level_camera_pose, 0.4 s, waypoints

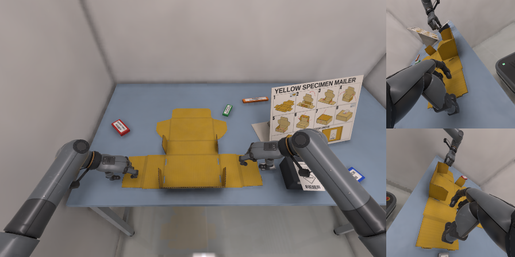R 223 622 342, -11 99 4, -95 -12 28, 25, tips 17 18 108, 27 76 109, 6 44 75, -13 41 67. L -268 690 326, 12 99 3, -97 13 -19, 25, tips 17 -18 107, 27 -75 109, 6 -44 75, -13 -40 67. Base. Head 0 50. Camera 1493, 0 77 64, 100 0 0
R556655335489599504405488528025t500500500i500500500m500500500r500500500 L433672332512599503403513481025t500500500i500500500m500500500r500500500 B500500500 E500500

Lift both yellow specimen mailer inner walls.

R565672334488599502402488516025 L433673332512599502403513481025i500499501r500500499
